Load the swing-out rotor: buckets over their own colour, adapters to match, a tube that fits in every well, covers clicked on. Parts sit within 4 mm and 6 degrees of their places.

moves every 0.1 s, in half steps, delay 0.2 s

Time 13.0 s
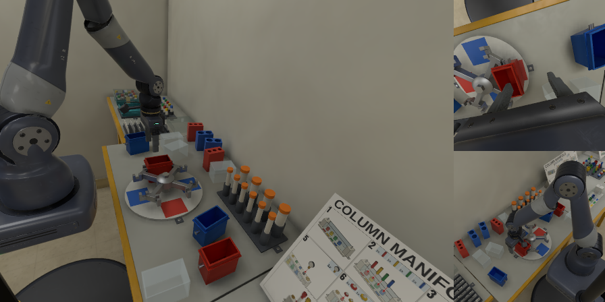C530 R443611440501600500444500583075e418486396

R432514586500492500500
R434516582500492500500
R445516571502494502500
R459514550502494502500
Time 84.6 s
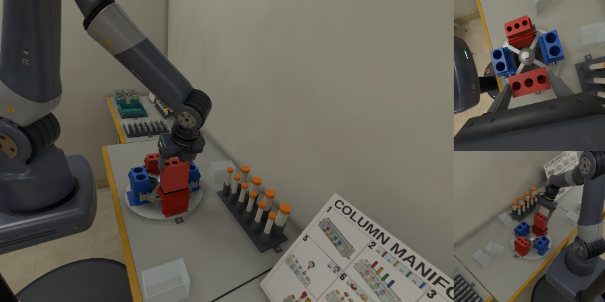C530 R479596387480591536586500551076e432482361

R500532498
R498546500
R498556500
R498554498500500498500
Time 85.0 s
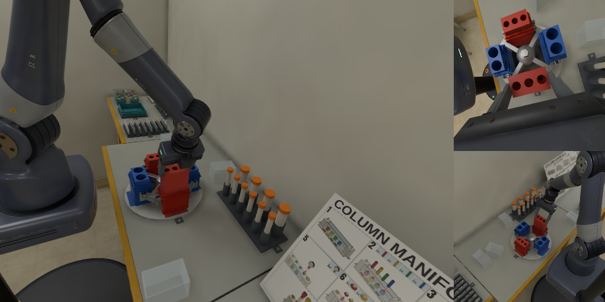C530 R479604387480591536586499551076e438485361

R498546498
R498532500
R500520500
R500510500
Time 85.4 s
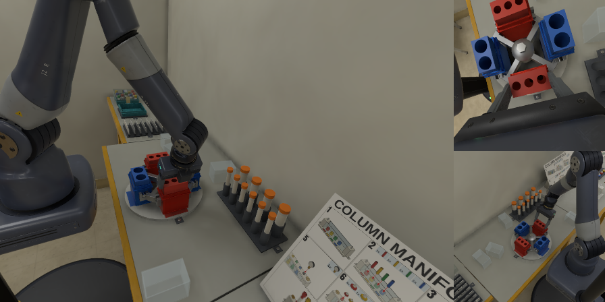C530 R479615387480591536586499551076e447489362

R498504498
hold
hold
R500500500
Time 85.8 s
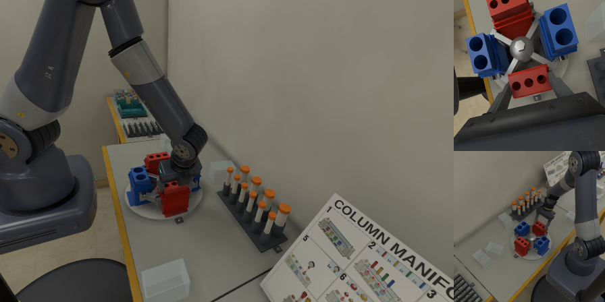C530 R479616387480591536586499551076e448490362

hold
R500500500500500500512
hold
hold
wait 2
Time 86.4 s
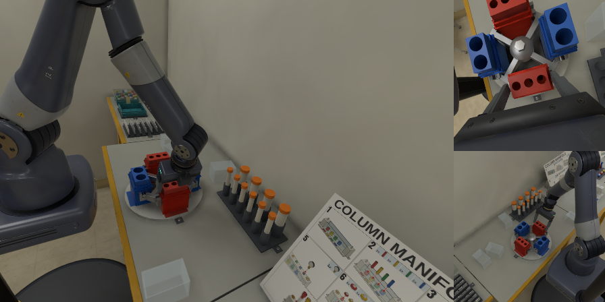C530 R479617387480591536586499551088e448490362

hold
R498478500
R500456498
R508460499496494498500
R522476498492488495460
R542484502491484493460
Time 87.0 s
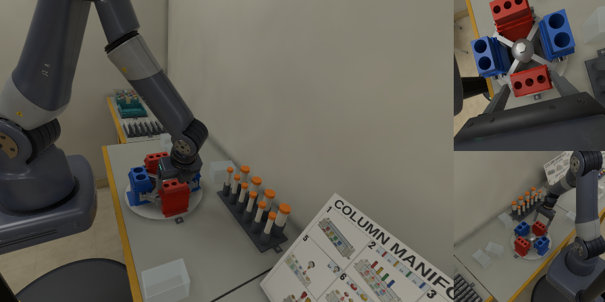C530 R479612387480591536586499551088e444488362

R558486501489482493460
R580488503487480491460
R594490505487478489465
R606490506485476487500
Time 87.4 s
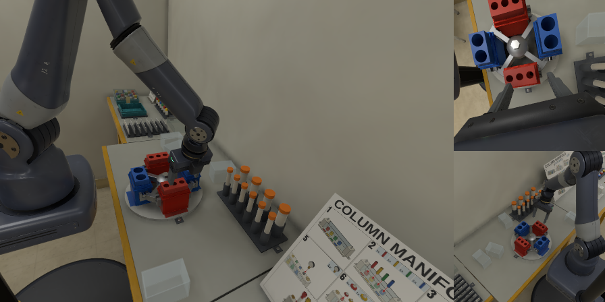C530 R489607387481595525579499561064e446489365

R606490506485476485500
R608490504487476485500
R606492504487476485500
R594498505489478485500
